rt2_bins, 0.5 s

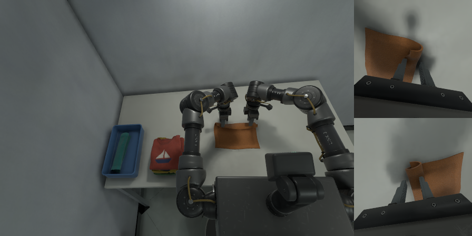R 578 -64 37, -17 0 -99, -99 -1 17, 33. L 576 98 37, -17 0 -99, 99 0 -17, 33. Base. Camera -62 203 1074, 55 14 -83, 5 -99 -14

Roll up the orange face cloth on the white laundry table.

0 126 128 115 128 129 128 197 126 128 115 128 130 128 185 128 128 128
